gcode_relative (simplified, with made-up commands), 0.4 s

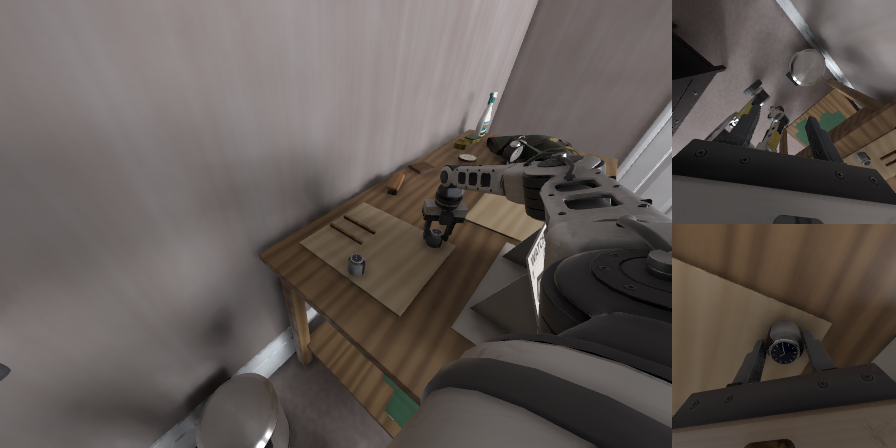R 365 -654 822, 0 -1 -100, -73 -68 0, 51. L 344 166 1085, 0 0 -100, 64 -76 0, 64. Base. Head -38 38. Camera 108 -53 1317, 62 -49 -62, -62 -79 0

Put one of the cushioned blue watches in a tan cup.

T1 G91 G1 X-0.6 Y2.5 Z7.1 A0.0 B0.0 C0.0 S41.8
